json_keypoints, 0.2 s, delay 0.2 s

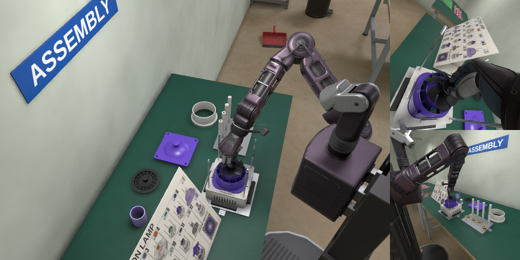R 346 74 182, 1 0 -100, -3 100 0, 10, tips 13 29 104, 19 51 105, 5 52 105, -8 34 56, -18 33 50. Base. Camera -56 643 1124, 48 -47 -74, -73 -68 -3
{"arm": {"points": [345.3, 74.4, 301.7, 346.3, 59.1, 181.7, 345.5, 89.0, 181.6], "thumb": [13.1, 28.9, 103.7], "index": [19.4, 50.9, 104.7], "middle": [5.0, 51.7, 104.7], "ring": [-8.3, 33.7, 55.6], "little": [-17.6, 32.5, 49.6]}, "base": [0.0, 0.0, 0.000]}

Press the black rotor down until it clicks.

{"arm": {"points": [344.6, 72.8, 286.7, 345.7, 54.9, 166.7, 344.7, 90.4, 166.7], "thumb": [12.8, 24.5, 104.7], "index": [19.5, 52.8, 105.4], "middle": [4.9, 52.4, 105.0], "ring": [-8.4, 33.7, 55.8], "little": [-18.1, 32.5, 49.4]}, "base": [-0.2, 0.0, 0.000]}
